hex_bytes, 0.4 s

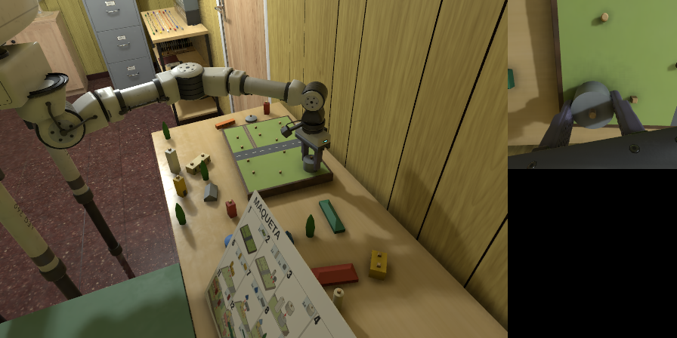R 134 627 810, 0 100 0, -51 0 86, 48. Base. Camera 686, -5 62 78, 100 8 0

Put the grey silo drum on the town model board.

8008008008008008006A1800800800
